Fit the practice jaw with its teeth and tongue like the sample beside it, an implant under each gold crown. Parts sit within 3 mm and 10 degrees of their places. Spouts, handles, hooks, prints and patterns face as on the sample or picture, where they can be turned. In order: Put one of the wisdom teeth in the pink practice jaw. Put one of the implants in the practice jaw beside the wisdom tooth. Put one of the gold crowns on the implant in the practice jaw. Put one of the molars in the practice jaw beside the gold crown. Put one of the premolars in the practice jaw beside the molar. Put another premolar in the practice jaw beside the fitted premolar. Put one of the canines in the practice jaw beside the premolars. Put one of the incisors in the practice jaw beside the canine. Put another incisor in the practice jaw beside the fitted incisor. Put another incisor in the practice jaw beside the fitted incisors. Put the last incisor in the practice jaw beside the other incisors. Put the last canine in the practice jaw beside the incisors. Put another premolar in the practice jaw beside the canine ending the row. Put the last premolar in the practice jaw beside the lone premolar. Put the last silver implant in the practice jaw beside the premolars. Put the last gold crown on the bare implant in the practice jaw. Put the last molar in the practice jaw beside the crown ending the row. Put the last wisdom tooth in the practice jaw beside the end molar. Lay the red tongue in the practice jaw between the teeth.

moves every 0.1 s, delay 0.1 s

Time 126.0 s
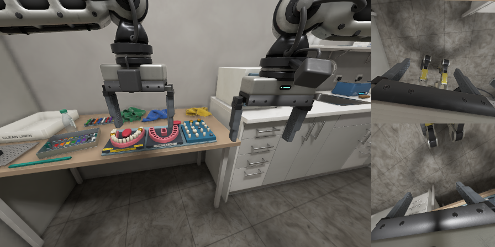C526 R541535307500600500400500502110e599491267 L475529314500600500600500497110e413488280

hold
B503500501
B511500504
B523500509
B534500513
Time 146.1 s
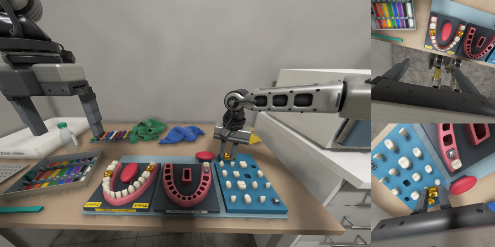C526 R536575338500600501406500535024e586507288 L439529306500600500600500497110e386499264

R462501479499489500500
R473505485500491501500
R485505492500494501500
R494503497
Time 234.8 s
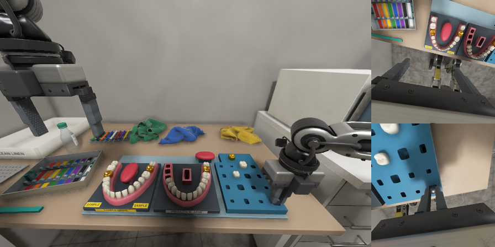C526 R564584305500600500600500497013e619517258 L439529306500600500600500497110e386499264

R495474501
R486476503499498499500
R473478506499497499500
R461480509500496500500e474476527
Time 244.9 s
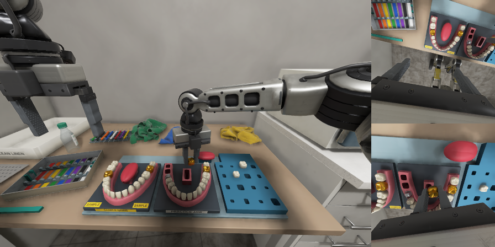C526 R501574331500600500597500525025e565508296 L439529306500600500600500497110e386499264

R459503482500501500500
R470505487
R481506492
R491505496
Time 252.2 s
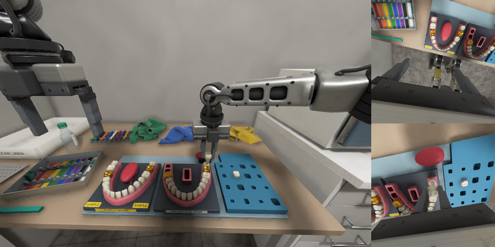C526 R516570335500600500600500503024e574505293 L439529306500600500600500497110e386499264

R445502492500497500500e454500507
R448506493500497501500e456503505
R454509494500497501500
R467512495500497500500
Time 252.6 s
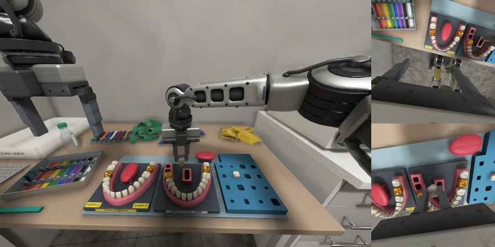C526 R493571332500600500600500507024e555506296 L439529306500600500600500497110e386499264

R481512497
R493508499501499501500
hold
hold
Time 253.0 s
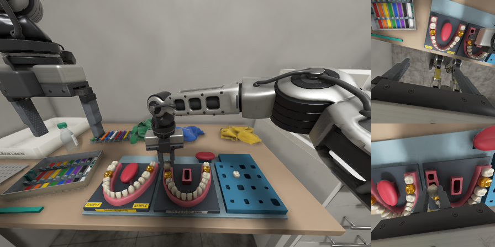C526 R483576330500600500599500510024e547510297 L439530306500600500600500497110e386499264

hold
R500500501
hold
R500502500
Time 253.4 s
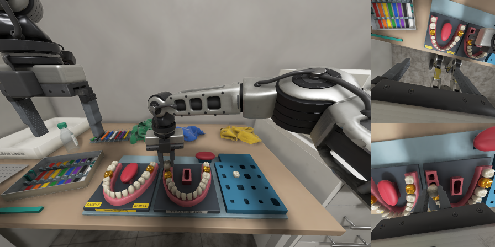C526 R483576331499600500599500510024e547510297 L439530306500600500600500497110e386499264

R500506499
R500510499
R500512500
R500512500
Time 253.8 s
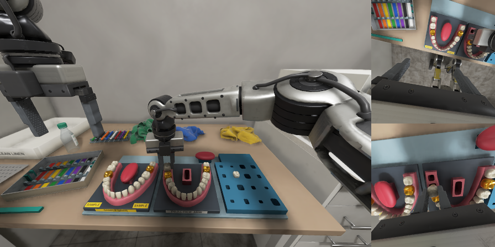C526 R483579330500600500599500511024e547511298 L439530306500600500600500497110e386499264

R500512500
R500515500499500499500
R500517500
R501514499
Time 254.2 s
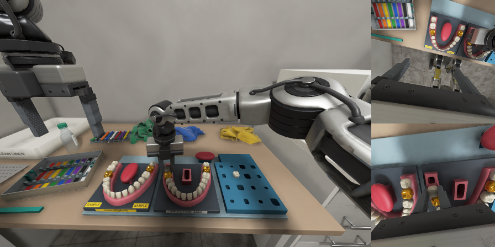C526 R483582331500600500599500511024e546513298 L439530306500600500600500497110e386499264

R501514499
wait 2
R501508499
R501502499499500499510
R501501499
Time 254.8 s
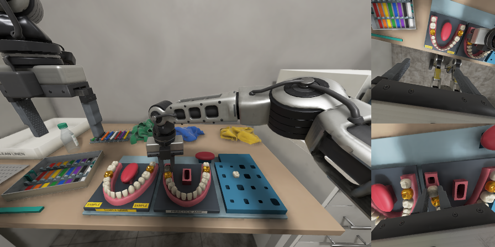C526 R483582331500600500599500510024e546513299 L439530306500600500600500497110e386499264

R500501499500500500500
R500499500
R500497500
R500491500
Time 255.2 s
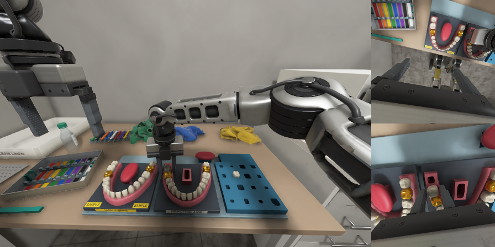C526 R483582330500600500599500510034e546513298 L439529306500600500600500497110e386499264

R501482500
R509470500500501500500
R518463500500502500500
R533469500500503500500
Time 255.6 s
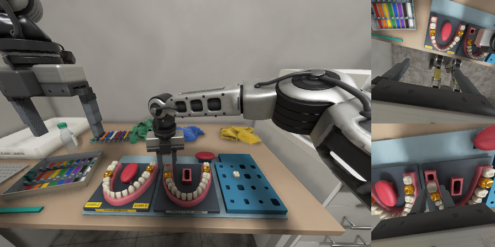C526 R485575330500600500600500510034e548509297 L439529306500600500600500497110e386499264

R545482499500503500497
R552495499500503500500
R554504499499503499500
R553511499499503499500e544500489
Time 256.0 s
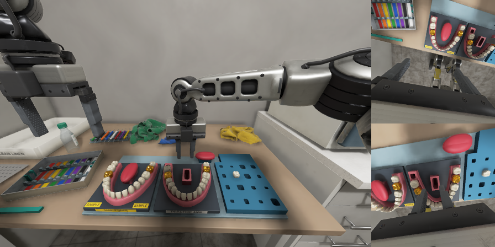C526 R502566330500600501600500506031e565503294 L439529306500600500600500497110e386499264

R553514499500503500500
R552516499500503500500
R550519499
R547520499499503499500
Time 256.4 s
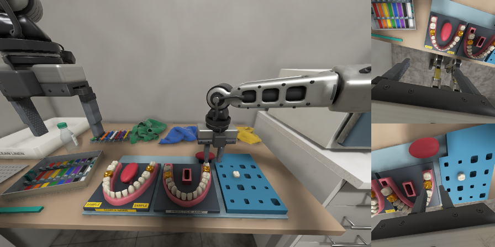C526 R525571329499600500600501501031e584505289 L439529306500600500600500497110e386499264

R542519499500503499500
R531515500500502500500
R520511500500502500500
R510506500
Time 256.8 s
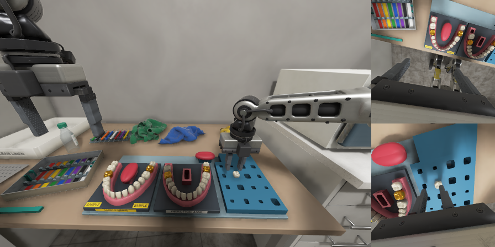C526 R542579328500600500600500498031e596509283 L439529306500600500600500497110e386499264

hold
hold
hold
R500505500500502500500
R500510500500505500500
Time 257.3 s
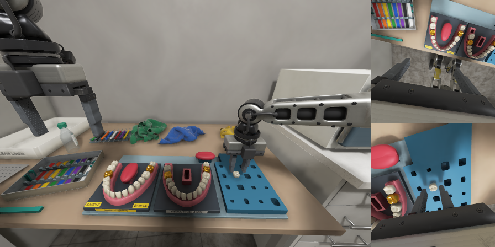C526 R544580328500600500600500496031e598510282 L439529306500600500600500497110e386499264

R500512500
R500511500e498501502
R500508500
R500504500
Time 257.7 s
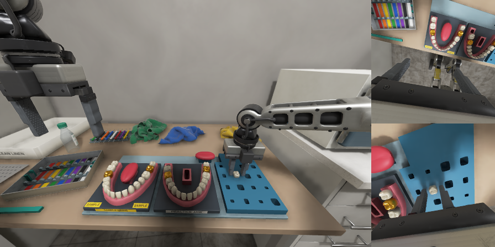C526 R545585328500600500600500492031e598512283 L439529306500600500600500497110e386499264

R500502500
hold
hold
R500500500500500500469
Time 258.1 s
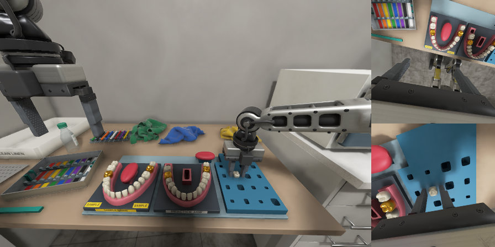C526 R545586328500600500600500492031e597512283 L439529306500600500600500497110e386499264

hold
hold
hold
R500498500
R500491500
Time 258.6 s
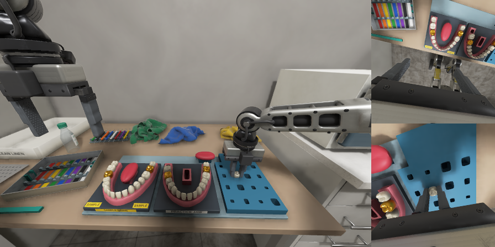C526 R545586328500600500600500492020e597512283 L439529306500600500600500497110e386499264

R500482500
R499474500
R494470501
R478473503500499500500
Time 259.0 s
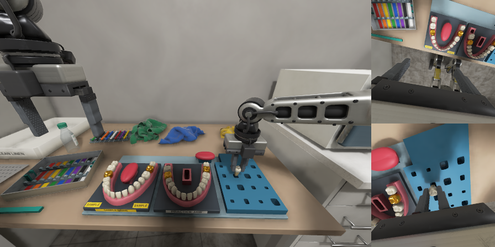C526 R544578328500600500600500492020e598509282 L439529306500600500600500497110e386499264

R461478505499498500500
R450487506500498499500
R445495507500498500500e455493520
R443501507500498500500
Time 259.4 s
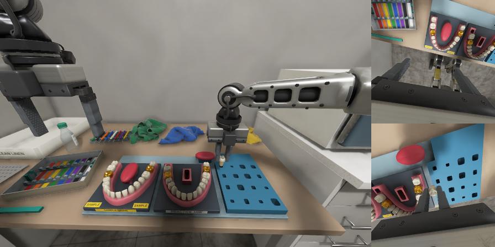C526 R527570331501600500600499494020e587505287 L439529306500600500600500497110e386499264

R443504507500498501500
R443507507501498501500
R444508507501498500500
R446508506500498500500
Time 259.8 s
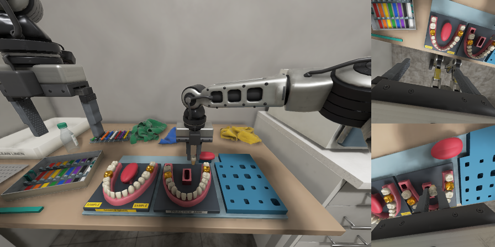C526 R503572334500600500600500497020e566506295 L439529306500600500600500497110e386499264

R452509506
R464508505501499501500
R476506503501499501500
R488503502
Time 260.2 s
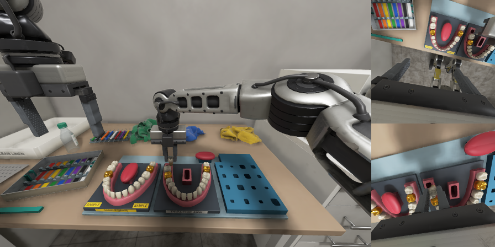C526 R485575336500600500600500499020e546511298 L439530306500600500600500497110e386499264

hold
hold
hold
hold
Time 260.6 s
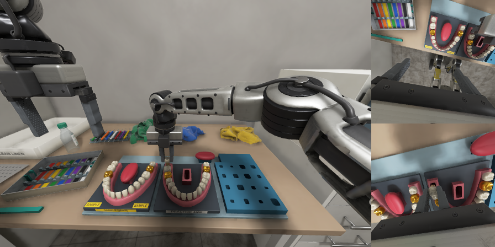C526 R483576337500600500600500500020e543512298 L439529306500600500600500497110e386499264

hold
R501500500
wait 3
R500504500
R500509499
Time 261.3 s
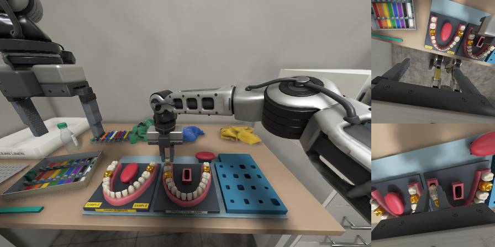C526 R483576337500600500600500500020e543512298 L439529306500600500600500497110e386499264

R500512499
R500512500
R500512500
R501514500
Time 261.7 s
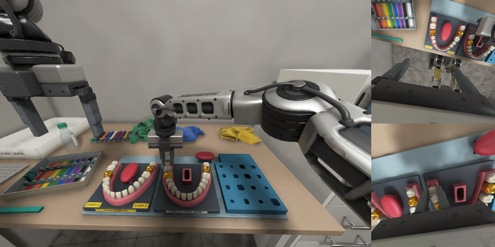C526 R483580337500600500600500500020e544514298 L439529306500600500600500497110e386499264

R501514500
R501514499
hold
R501515499499499499500
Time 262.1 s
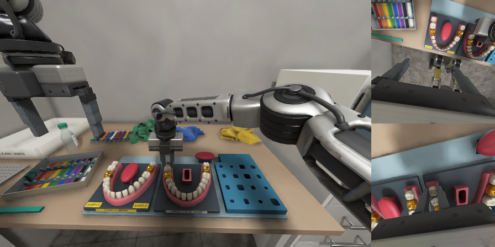C526 R483582337499600501600501500020e543516299 L439529306500600500600500497110e386499264

hold
hold
R501508499
R501503499499500499510
R501501499
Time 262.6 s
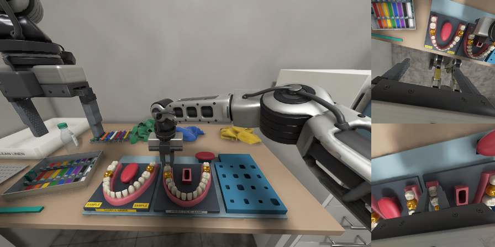C526 R483582337500600500600500500026e543515299 L439530306500600500600500497110e386499264

R500497500
R500491500
R501487500500499500500
R503484502500494500500
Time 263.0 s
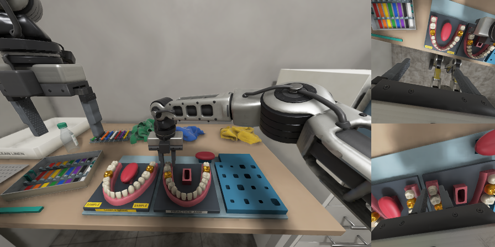C526 R483580337500600500600500500030e543515298 L439529306500600500600500497110e386499264

R506485503500489500516
R511489506500485500500
R515493507500482500526
R518497508500481500500
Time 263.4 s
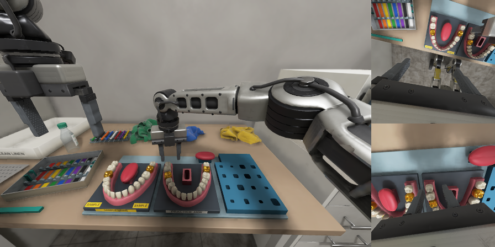C526 R487575338500600500599500517060e545513298 L439529306500600500600500497110e386499264

R518499508500481500500
R518500509500480500500
R518500509500480500500
R517501508500481500500
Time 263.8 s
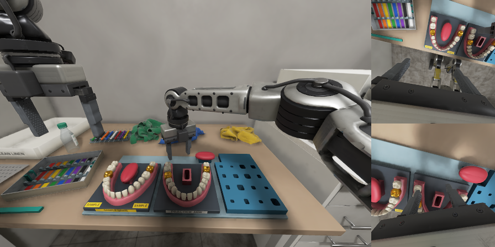C526 R494574342500600500589500545062e551513299 L439529306500600500600500497110e386499264

R518501508500481500500
R518502508500480500500
R518502509500480500500
R517502509500481500500
